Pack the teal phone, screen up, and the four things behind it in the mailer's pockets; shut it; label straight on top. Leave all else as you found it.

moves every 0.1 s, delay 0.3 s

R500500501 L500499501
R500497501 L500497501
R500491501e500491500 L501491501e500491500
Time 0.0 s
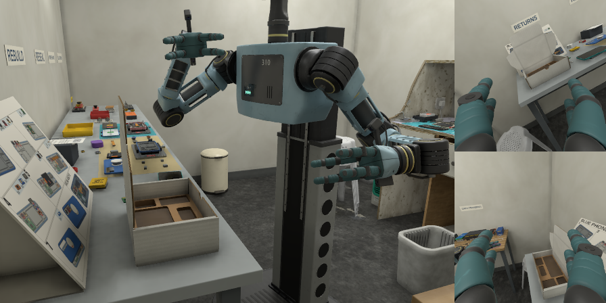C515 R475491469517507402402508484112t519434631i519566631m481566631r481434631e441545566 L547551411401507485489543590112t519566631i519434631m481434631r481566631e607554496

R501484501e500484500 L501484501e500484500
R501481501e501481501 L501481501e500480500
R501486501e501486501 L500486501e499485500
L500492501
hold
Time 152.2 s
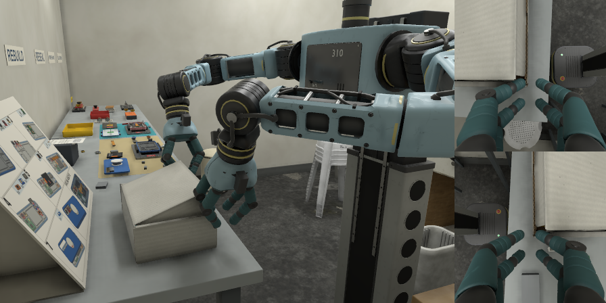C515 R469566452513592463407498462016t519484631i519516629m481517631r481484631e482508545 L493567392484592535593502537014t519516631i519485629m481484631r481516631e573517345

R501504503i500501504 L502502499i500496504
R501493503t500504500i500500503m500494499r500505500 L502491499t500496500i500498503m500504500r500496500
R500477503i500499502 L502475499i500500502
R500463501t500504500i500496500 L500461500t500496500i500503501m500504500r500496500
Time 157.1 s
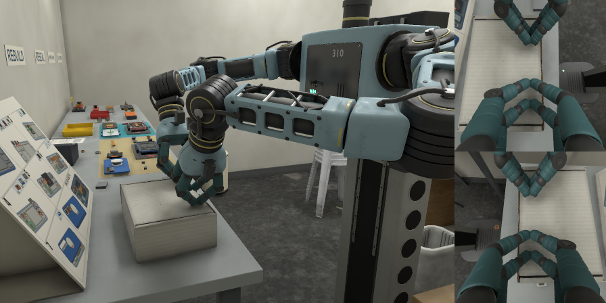C515 R469562432518587454407499462000t519493630i519506631m481507629r481494629e478511531 L480563406480587545593501537000t519506631i519493631m481494629r481507629e560521351

R501480500 L502483498502499499500t500501499i500501499m500501500r500500501
R501471501m500497499 L503475494503499501500t500504500i500497500m500496501r500503501
R499472506500501502500t500498500i500501499m500501500r500499500 L505474487505498503500t500506500i500495500m500494501r500505501
R493481512500501504500t500492501i500508501m500508501r500491501 L506479478508497504500t500504501i500495501
R482491523501502507500t500488501i500512501m500512501r500487501 L508486465512495505500i500497501r500503501e532496486
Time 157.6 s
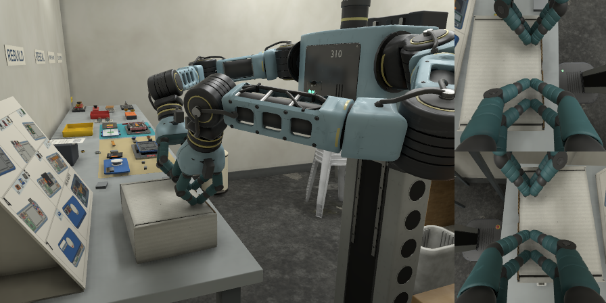C515 R469560432519587454407500462000t519493630i519506631m481507630r481494630e478508532 L479560406481587546593500538000t519507630i519493630m481494630r481508630e561520351

R470497533501503510500i500511501m500511501r500488501 L509490453515493507500i500499501r500501501
R462500542502504514500m500507500r500493500 L510492445517492508500t500499500m500501500
R457500549502504516500m500503500 L511493444517492509500i500501500m500501500r500499500
R453501553503505517500 L510494452515493508500
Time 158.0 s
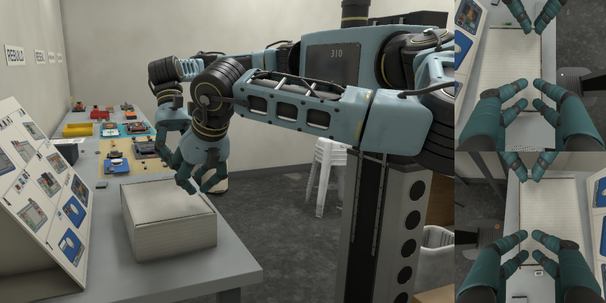C515 R466554436514588454407496464013t519484631i519514631m481515631r481485631e479506537 L481554399476581553591500541007t519512631i519488631m481488631r481512631e569518347

R451501555503505518500e515494534 L508496464512495506500
R451502556503505518500t500501500m500499500r500501500e516495532 L505498478r500499500
R451502556503505518500i500499500e517494531 L502499489t500499500i500501500m500501500r500498500
R453502554503505517500
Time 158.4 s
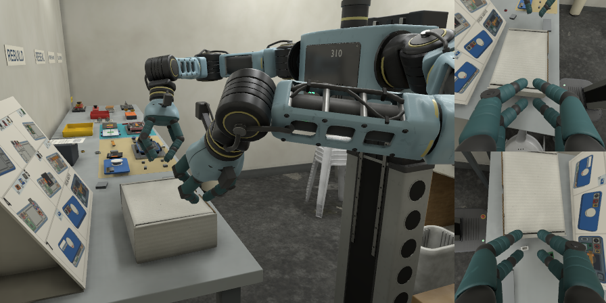C515 R452554450497589455407481468021t519481631i519519631m481519631r481481631e483504548 L484551383464568564587501548006t519511631i519489631m481489631r481512631e581518344

R456502551503505517500 Lr500499500
R464501542502504514500
R473501532502503511500
R484501520
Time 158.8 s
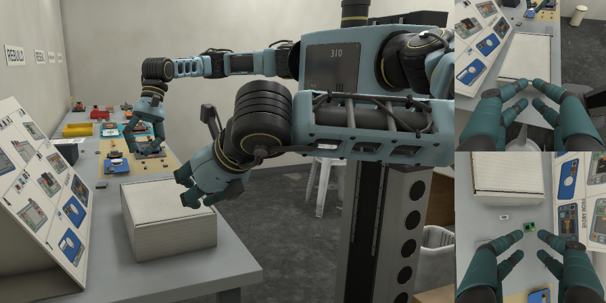C515 R436555467478588458411465472020t519482631i519518631m481518631r481482631e488503557 L484551379462564566587500550005t519510631i519489631m481489631r481510631e582518344

R492500510
hold
hold
hold
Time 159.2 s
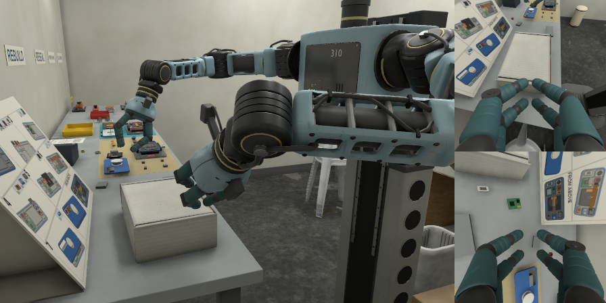C515 R427555477468586460414456474020t519482631i519518631m481518631r481482631e490503560 L484551379462565566587500550004t519510631i519490631m481490631r481510631e582518344

hold
B500496498
B500484492
B500471485
B500466482
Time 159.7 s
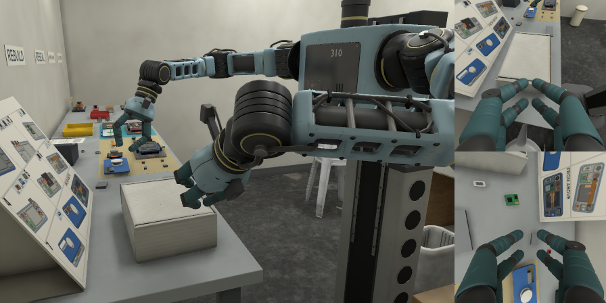C515 R426555477467586461414455474020t519482631i519518631m481518631r481482631e490503561 L484551379462565566587500550004t519510631i519490631m481490631r481510631e582518344

B501472485
B501485493
hold
hold
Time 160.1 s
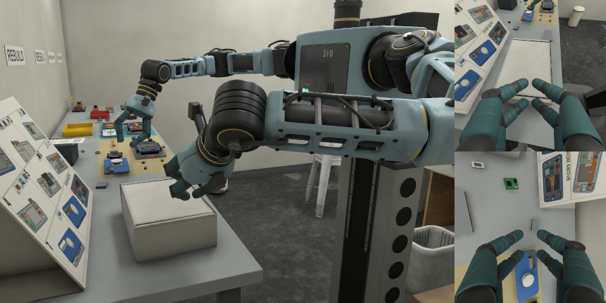C515 R422555495466586462413455478020t519482631i519518631m481518631r481482631e490503576 L476551394465565568589500546004t519510631i519490631m481490631r481510631e571518355

hold
hold
hold
hold
